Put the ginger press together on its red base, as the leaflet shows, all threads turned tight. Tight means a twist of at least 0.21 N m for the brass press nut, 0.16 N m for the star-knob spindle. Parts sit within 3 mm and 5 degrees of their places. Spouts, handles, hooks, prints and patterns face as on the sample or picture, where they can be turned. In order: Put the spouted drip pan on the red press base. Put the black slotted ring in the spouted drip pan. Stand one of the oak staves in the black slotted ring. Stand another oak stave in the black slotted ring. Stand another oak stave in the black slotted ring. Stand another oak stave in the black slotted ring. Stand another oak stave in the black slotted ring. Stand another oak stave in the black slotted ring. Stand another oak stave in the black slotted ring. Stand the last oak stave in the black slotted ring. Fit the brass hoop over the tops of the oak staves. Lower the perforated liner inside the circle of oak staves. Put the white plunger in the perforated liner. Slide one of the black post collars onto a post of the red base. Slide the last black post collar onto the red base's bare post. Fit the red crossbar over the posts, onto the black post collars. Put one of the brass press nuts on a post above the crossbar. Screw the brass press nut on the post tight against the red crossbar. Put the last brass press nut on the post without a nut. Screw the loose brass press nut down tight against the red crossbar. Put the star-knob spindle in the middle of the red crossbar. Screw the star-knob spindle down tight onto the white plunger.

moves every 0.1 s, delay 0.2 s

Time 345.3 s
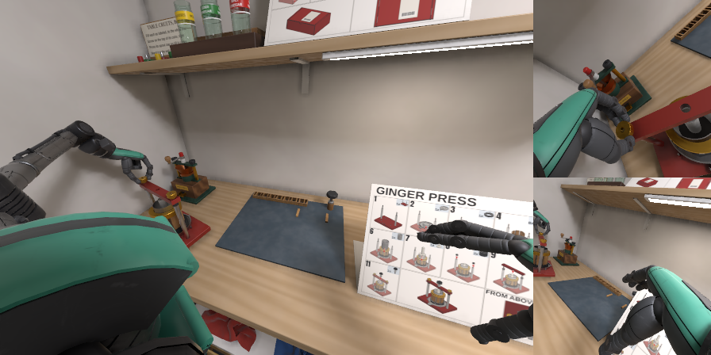C529 R560564287452577542487447584096t515488623i521606624m504606625r487607622l472604602e607555167 L378575397498600500447499415022t518472624i524435625m506434625r490460558l478460553e398536304 E546526

L499500499500461499500t499501500i500497500m500497500
L500500499500453500500t499505500i500495500m500496500r500500502l500500502
L501499500500452500500t498505500i500494500r500500504
L503499500501453500500i500495500r500500504l500500503
L502499501501452500500i500499500m500499500r500500504l500500502e506473500
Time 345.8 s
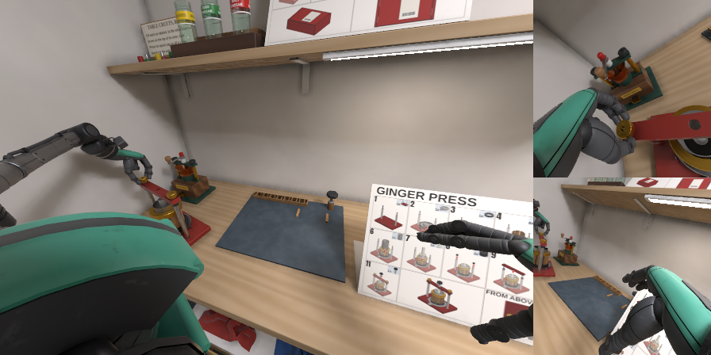C529 R560564287452577542487447584096t515488623i521606624m504606625r487607622l472604602e607555167 L378576397498600499498499400031t517476624i524430625m506430625r490460560l478460555e392529290 E546526

L501500501501451499500r500500502
L501500501501449499500r500500502l501501503
L500500501500447500500i500499500r500500502
L500500502500446500500t500496500i500503500m500505500l501501502
L501500501500446499500
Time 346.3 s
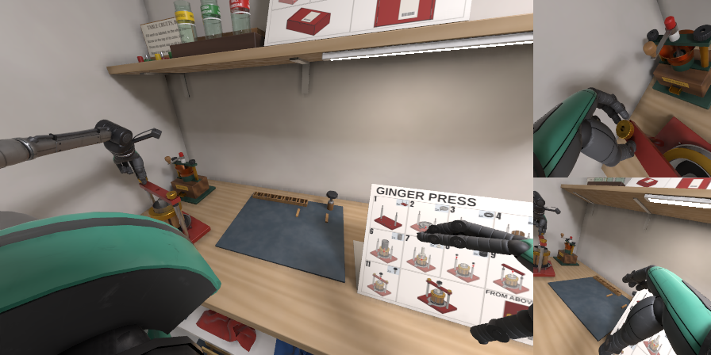C529 R560564287452577542487447584096t515488623i521606624m504606625r487607622l472604602e607555167 L379576397499600501576501435035t515478624i524428625m506428625r490460565l478460558e397518297 E546526

L501500500500451499500t500496500
L501501500499461500500t500497500i500503500m500501500
L501502499499475499500t500497501i500503501m500499500
L501502498499488499500t499497500m500499500
Lt499500500m500501500
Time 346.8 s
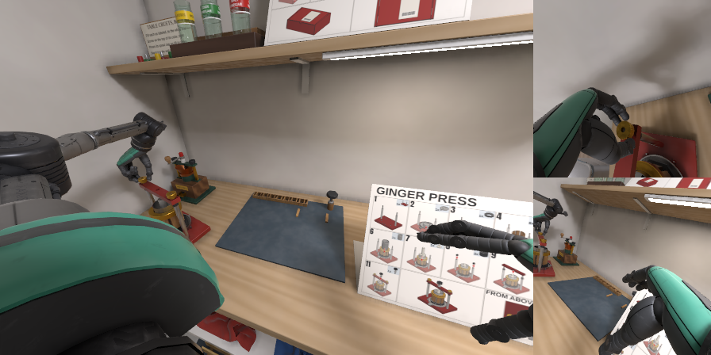C529 R560564287452577542487447584096t515488623i521606624m504606625r487607622l472604602e607555167 L379575398498600501599502512027t516474624i524432625m506432625r490460566l479461559e407527315 E546526

Lt500489497i499505498m500507498r500500498l500500499
Lt501483495i499508497m500510497r500500497l500500497
L500499500500508500500t501489497i499505498m500506498l501500497
L500499500500520500500t501488497i499505499m500506498r500500497
L500498500500533500500t501486496i499506498m500507497r500500497l501499498
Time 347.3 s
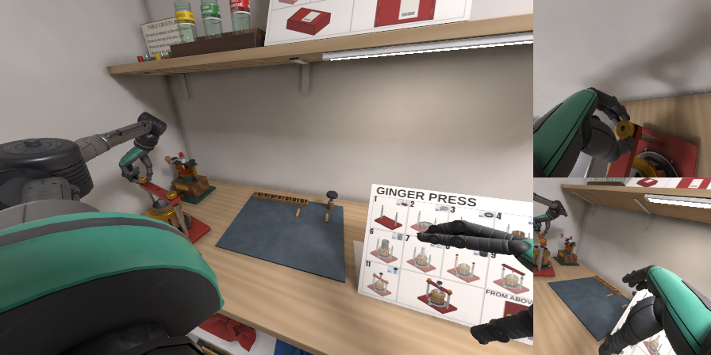C529 R560564287452577542487447584096t515488623i521606624m504606625r487607622l472604602e607555167 L379576398498600500599501517022t515471624i524434625m506434625r490460564l479461558e407527315 E546526

L500499500500545500500t502485495i499507498l500500498
L499499499500552499500t502484495i499508498m500508497r500500497l500500498
L500499499500554499500i499507499r500500497l500500498
L500499500501552500500t501482494i499509498m500509497l500499498
L500499500501551500500t501480494m500510497r500499497l500499498
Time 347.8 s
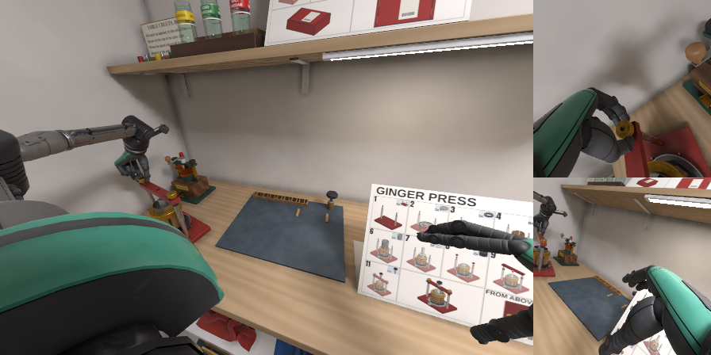C529 R560564287452577542487447584096t515488623i521606624m504606625r487607622l472604602e607555167 L379576397499600500584500446022t516471624i524434625m506434625r490460560l479460554e397518297 E546526

L500499501500549500500t501479493i498510497l500499498
L500500501500548500500t501480494i498510497
L500500501500548500500t501481494i499509497r499499499l500499499
L500500501500549500500t500483495i499508498m500508497
L501500501500549500500t500487497i499506499m500506498
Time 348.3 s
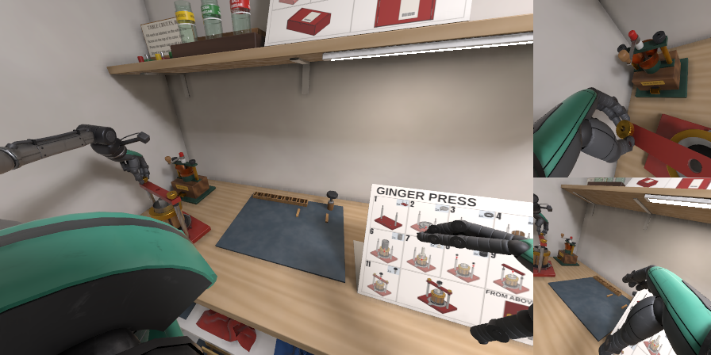C529 R560564287452577542487447584096t515488623i521606624m504606625r487607622l472604602e607555167 L379576397499600500511500401022t516471624i523434625m506435625r491459557l479459552e392529291 E546526

L501499501501543500500t500495499i499502500m500502500r501500500
L501499501500533501500t500500499i500499500m500499500l500501500
L501500500500509501500t500500499i500498500m500498500
L501500499499485500500t499500500i500498500m500497500
L500500498499466500500t500499500i500497500m500497500
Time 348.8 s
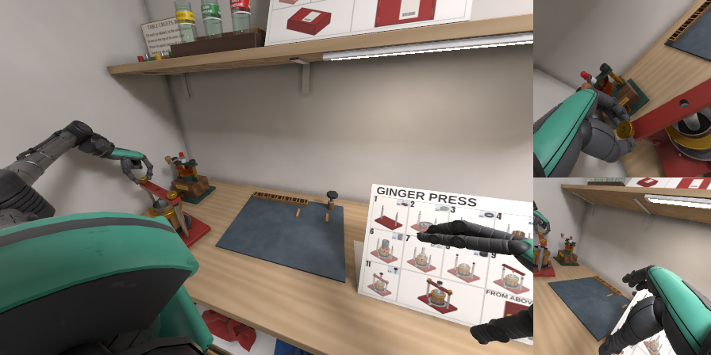C529 R560564287452577542487447584096t515488623i521606624m504606625r487607622l472604602e607555167 L378576398499600501444500417025t516475624i524434625m506435625r491459557l478459551e398536304 E546526

L500500499499456500500t500503500i500495500m500495500r500501501l501500501
L501500499500452501500t500504500i500496500r499500503
L501499500501452500500r499501504l501501505
L502499501501452500500r499501507l500501504
L501500501500452500500e510474508
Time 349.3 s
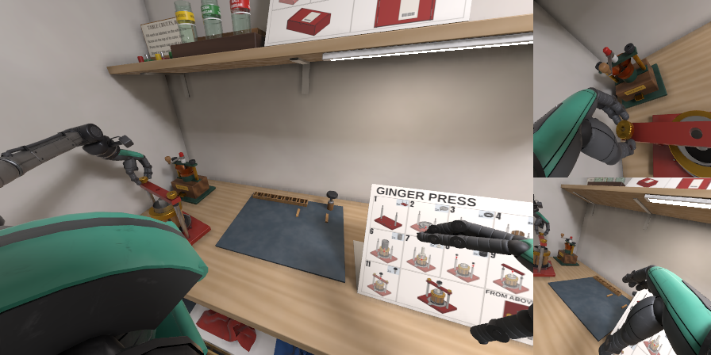C529 R560564287452577542487447584096t515488623i521606624m504606625r487607622l472604602e607555167 L379576397499600500508500400034t516477624i524429625m506429625r491459558l479459552e392526289 E546526

L501500501500451500500r500500504l500500502
L500500501501448499500
L500500501500446500500t500496500i500504500m500504500r500500502l500501503
L500500501500445500500t500495500i500505500m500505500r500500501
L500500501500448500500i500505500m500505500
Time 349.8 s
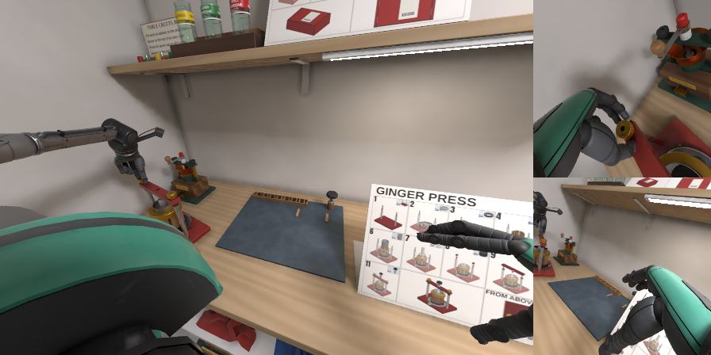C529 R560564287452577542487447584096t515488623i521606624m504606625r487607622l472604602e607555167 L379576397499600501583501444035t515478624i524428625m506428625r490460565l479460557e399517300 E546526

L500501500499457500500t499496500i500505500m500504500
L501502499499472499500t500497499i500501499m500502499
L501501498500498499500t501487496i499505498m500507497r500499498l501499499
L501499499500522500500t502478492i498511496m500511495r500500497l501499497
L500499498500540500500t503474491i498513496m499514495
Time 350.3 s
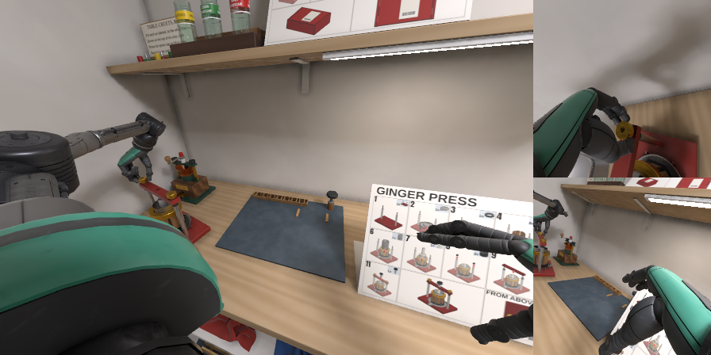C529 R560564287452577542487447584096t515488623i521606624m504606625r487607622l472604602e607555166 L379576398498600501599502511025t515473624i524434625m506432625r490460566l478461559e406524313 E546526

L500499498499549499500i498514496r500500497
L500499499499553499500t502475491r500500497l500500498
L500499499500553500500t500476491l500500498
L500499499501551500500t499478492i499512496m501511495r500500497l500499498
L500499499500548499500t498481493i499511497m501510496l500499498
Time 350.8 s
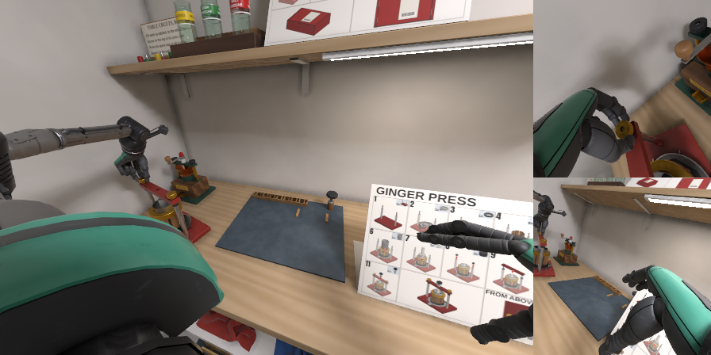C529 R560564287452577542487447584096t515488623i521606624m504606625r487607622l472604602e607555167 L379576397499600500578500437020t518470624i523435625m505434625r490460561l479460555e397517295 E546526

L499499500500547499500t498483494i499510497m501509496r500499497l500499498
L499499500500547500500t498485495i498509498m501509497l500499498
L499499500500548500500t498485495i498508498m501508497r500499498l500499498
L499500500500549500500i498507498
L500499501501546500500t498492498i499504499m500504499
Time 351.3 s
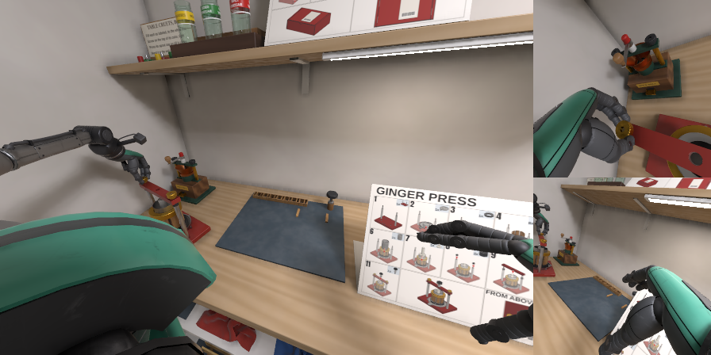C529 R560564287452577542487447584096t515488623i521606624m504606625r487607622l472604602e607555167 L379576397499600500502500400021t517470624i524435625m506434625r490459558l478459552e392530291 E546526

L500499501500539500500t500499500i500501500m500501500r500500501l500501501
L500499501500522499500t500501500i500499500m500499500
L501500500499497499500t500501500i500499500m500498500
L500500499499474500500t500501500i500497500m500497500
L500499498500460500500t500501500i500497500m500497500
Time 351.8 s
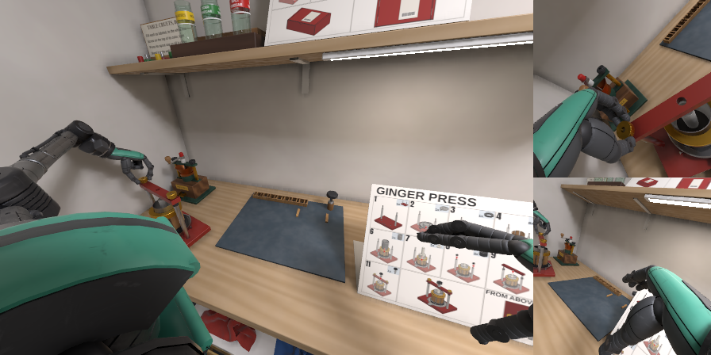C529 R560564287452577542487447584096t515488623i521606624m504606625r487607622l472604602e607555167 L378576397499600500445500416025t517474624i524434625m506434625r490459558l478459552e397536303 E546526

L501499499500453500500t500504500i500495500m500496500r500500502l500500502
L502499500500452500500t499504500r500500504l501502503
L502500501501453500500r500501503l501501505
L502500501501453500500t499502500r500500502
L501500501500453499500t499501500r500500502l500500504
